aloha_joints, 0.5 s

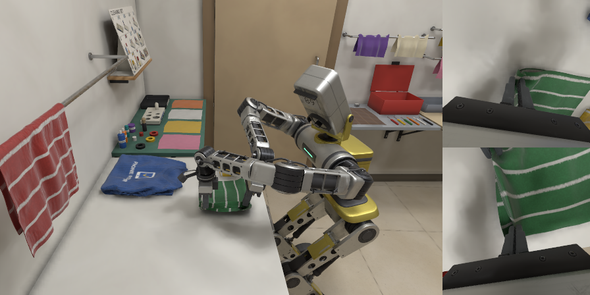R joints 116 -5 -104 91 102 -78 101, 389 94 826, 24 -4 -97, -15 -99 1, 2. L joints 109 14 -111 65 115 -83 37, 540 79 825, 0 -2 -100, -15 -99 2, 8. Torso joints 214. Base. Camera 650 915 1526, -17 -86 -48, -98 18 2
[1.903, 0.249, -1.939, 1.140, 1.999, -1.450, 0.654, 0.08, 2.025, -0.084, -1.809, 1.586, 1.788, -1.359, 1.761, 0.02, 0.214, 0.000, 0.000, 0.000]

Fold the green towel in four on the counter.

[1.938, 0.179, -1.906, 1.071, 2.016, -1.524, 0.667, 0.07, 2.072, 0.006, -1.763, 1.654, 1.822, -1.401, 1.742, 0.01, 0.214, 0.000, 0.000, 0.000]
